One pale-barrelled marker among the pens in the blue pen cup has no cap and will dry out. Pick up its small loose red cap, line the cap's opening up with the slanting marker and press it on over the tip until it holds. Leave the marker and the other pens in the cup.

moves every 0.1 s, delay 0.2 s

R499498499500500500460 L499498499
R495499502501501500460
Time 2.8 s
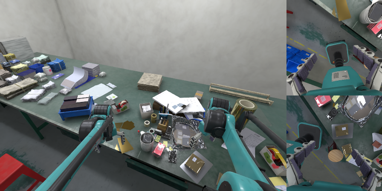C536 R575652350500600500593500537116e534557257 L456662352500600500593500537116e452562253

R490501506501503500460
R481504514502507499460 L500499498
R473507521503510499460
R464510529505513499469
R456512535506516499500
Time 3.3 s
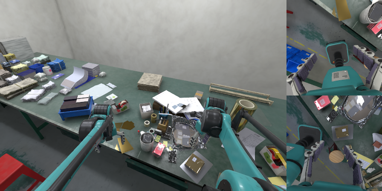C536 R569654354501600502595499530058e535557258 L456662352500600500593500537116e452562253

R451513538507517498500
R449514540507518498500
R448514540507518499500
R448514541508519499500
R448514541508519499500
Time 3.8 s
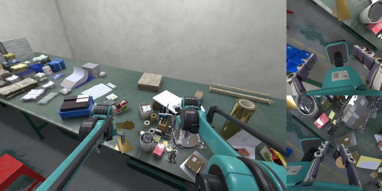C536 R547661372506599510600494503039e536557267 L456662352500600500593500537116e453562253

R448514541508519499500
R449514541507518499500
R449514541507518499500
R449514541507518499500
R448514541507518499500
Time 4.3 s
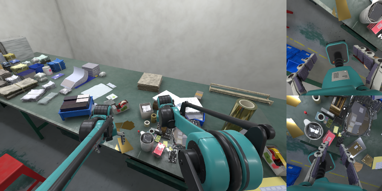C536 R526668391513598518596492474039e531561283 L456662352500600500593500537116e453562253

R448514541507518499500
R448514541507518498500
R449515540508519498500
R449516540508519498500
R452523538508519499500
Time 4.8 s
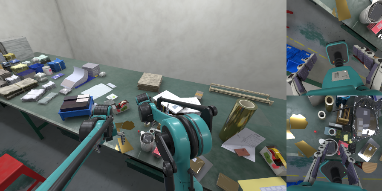C536 R506674407521595522587493450039e521570302 L456662352500600500593500537116e453561253

R457532534507518499500
R466542527507517499500
R475549519506515499500
R485550512505512499500
R490547506504510499500 L500498499
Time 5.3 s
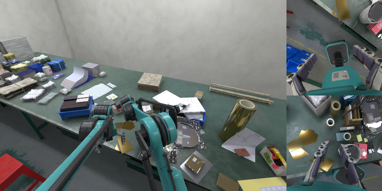C536 R489689421530592525570497429039e508587318 L456662351500600500593500537116e453561252

R495540503503508499500
R496532502503506500500
R497523501502504500500
R498515501501503500500
R498508500
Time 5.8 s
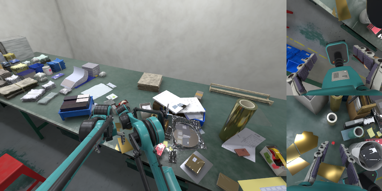C536 R486707424534591525561499421039e503599325 L456662352500600500593500537116e453561252

hold
hold
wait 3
R500497499
hold
R500497498
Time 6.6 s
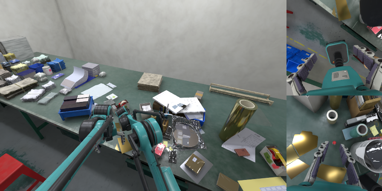C536 R486709424534591525560499420039e502601326 L456662352500600500593500537116e453561252

hold
hold
hold
R501503500
R503510501
R504519502501500500500
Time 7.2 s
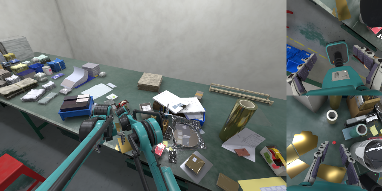C536 R486709424534591525560499420039e502601326 L456662352500600500593500537116e453561252

R505525502
R504525502
R504521501
R503514501
R502509500
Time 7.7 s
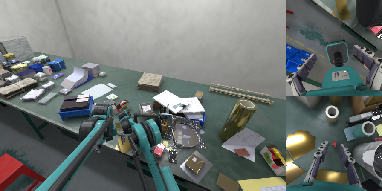C536 R488719425534590526560500420039e502607329 L456662352500600500593500537116e453561252

hold
hold
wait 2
R500498499500500501461
hold
hold
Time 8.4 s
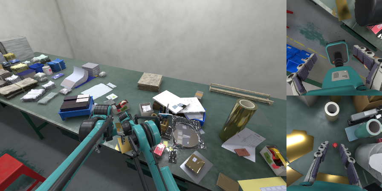C536 R488722425534591525560500420039e502609330 L456662352500600500593500537116e453561252

hold
hold
hold
R502494500500499500500
R505487502501497500500
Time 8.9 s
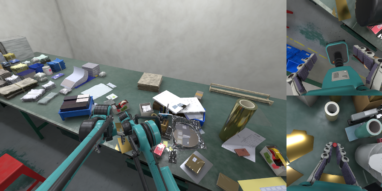C536 R488722425533591525560501420012e502609330 L456662352500600500593500537116e453561252

R510477505501494501500
R514467507502490501500
R520456510502486502500
R525448513502483502500
R534446516503480503500
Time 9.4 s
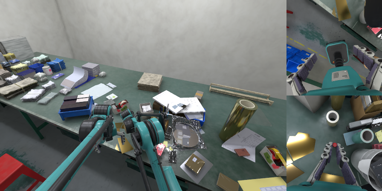C536 R492712428529591530568502427012e506600327 L456662352500600500593500537116e453561252

R541452518503478503500
R549462520504476503500
R553471520504476503500
R556476520504476504500
R557479520503476504500
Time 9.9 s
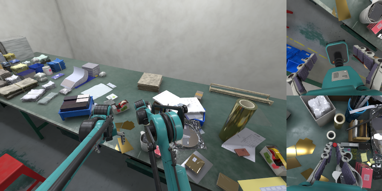C536 R513693437512590541589509455012e521586321 L456662352500600500593500537116e453561253

R557480520503476503500
R557480521504476503500
R557479521504476503500
R557479520504476503500
R557479519504476503500
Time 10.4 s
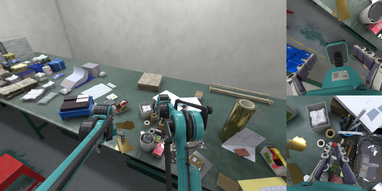C536 R535686445493589545598515486012e536585321 L456662352500600500593500537116e453561252

R557480520504476503500
R554481520503476504500
R549485521503477503500
R537492523503479503500
R522501525504482503500
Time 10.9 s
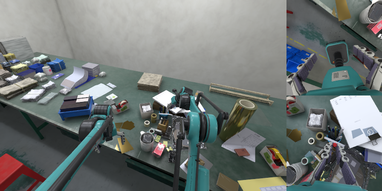C536 R560678455471586542595520525012e551595327 L456662352500600500593500537116e452561252

R507508524503486502500
R496512521502490501500
R490512515502494501500
R490509510501496501500
R493505505
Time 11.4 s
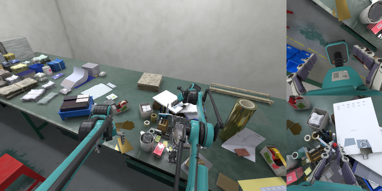C536 R563682464462584538588521542012e557617337 L456662351500600500593500537116e452561252

hold
hold
hold
hold
R500498498
hold
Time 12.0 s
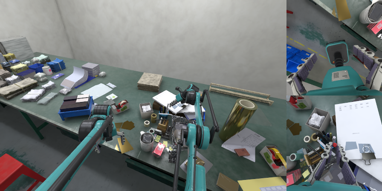C536 R561684466461584538588522543012e557622338 L456662351500600500593500537116e452561252

R499500499
R498502499
R497504499499499500500
R497504499
R497504498
R498505498
R498505498
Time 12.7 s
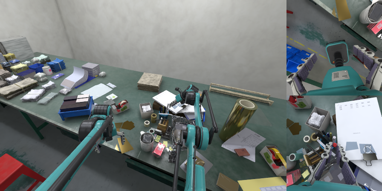C536 R561686466460584537587522544012e557626339 L456662351500600500593500537116e452561252

R498504498
R497504498
R497504498
R497505498
R497505498
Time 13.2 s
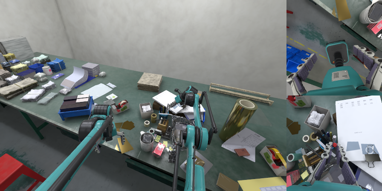C536 R560689466460584537587522544012e557626339 L456662351500600500593500537116e452561252

R497505498
R498504498
R498504498
R498504498
R497505498
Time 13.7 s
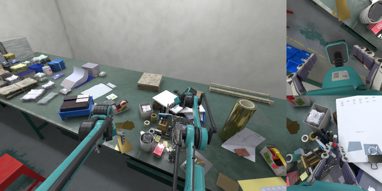C536 R559692466460584537587522544012e557626339 L456662351500600500593500537116e452561252

R497504498
R498504498
R498503498
R499502498
R498502498
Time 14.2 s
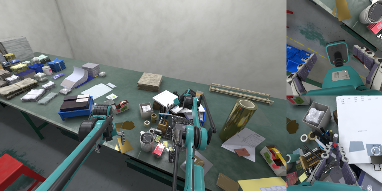C536 R558695466460584537587522544012e556626340 L456662351500600500593500537116e452561252

R498503498
R498504499
R498505499499500500500
R500498499500500500500
hold
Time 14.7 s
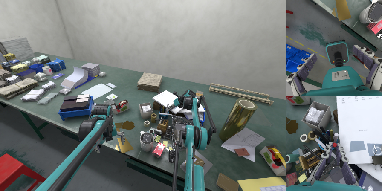C536 R558695466460584537587522544012e557626340 L456662352500600500593500537116e452562253

hold
hold
hold
R499499499
R499498499499500499500
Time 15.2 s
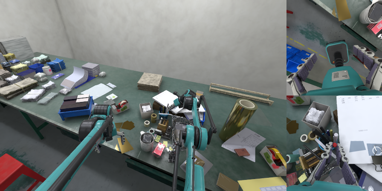C536 R558695466460584537587523544012e557626340 L456662352500600500593500537116e452561252

R500496499
R500495499
R501493499
R500493498
R500494498
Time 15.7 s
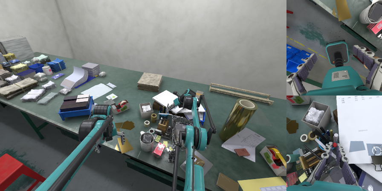C536 R558694466460584536587523544012e556627340 L456662351500600500593500537116e452561252

hold
hold
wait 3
R499497498
hold
R499497497
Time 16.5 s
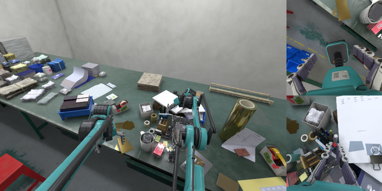C536 R559693466460584536587522544012e556626340 L456662351500600500593500537116e452561252

hold
hold
hold
R499500499
R498501499
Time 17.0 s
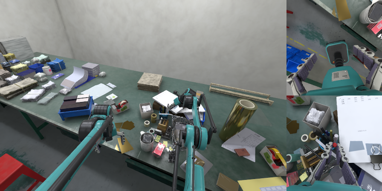C536 R559693466460584536587522544012e556625339 L456662351500600500593500537116e452561252

R498502499
R498501498
R499500498
hold
hold
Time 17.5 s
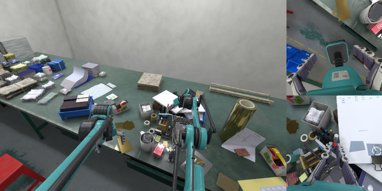C536 R558695466460584536587522544012e556626340 L456662351500600500593500537116e452561252

R499498498500500500517
hold
hold
hold
hold
hold
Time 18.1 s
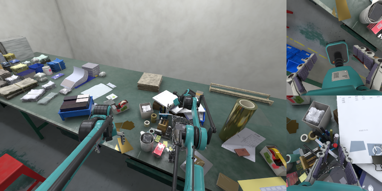C536 R558695466460584536587523543030e556626340 L456662351500600500593500537116e452561252

R500497498
R503491497
R506483494
R510473491
R513464488
R516456486
R518452485
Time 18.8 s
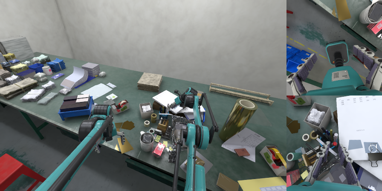C536 R562686463460584536587523543030e557620338 L456662351500600500593500537116e452561252

R518453486
R516457487
R513464489
R510471491
R506479493
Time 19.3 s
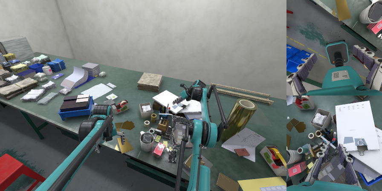C536 R568670458460584536587522543030e560610333 L456662352500600500593500537116e452561252

R504486495
R502492497
hold
hold
hold
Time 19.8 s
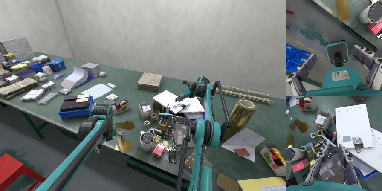C536 R570664457460584536587523544030e560608332 L456662352500600500593500537116e452561252

hold
hold
hold
hold
hold
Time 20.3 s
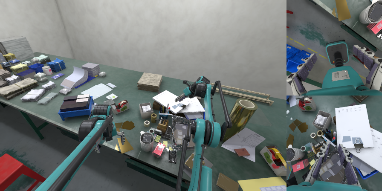C536 R571664457460584536587523543030e561608332 L456662352500600500593500537116e452561252

hold
hold
hold
hold
hold
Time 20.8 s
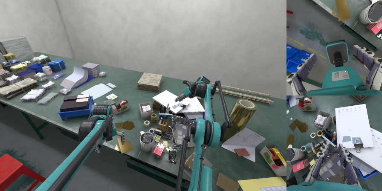C536 R571664457460584536587523543030e561608332 L456662352500600500593500537116e452561252

done
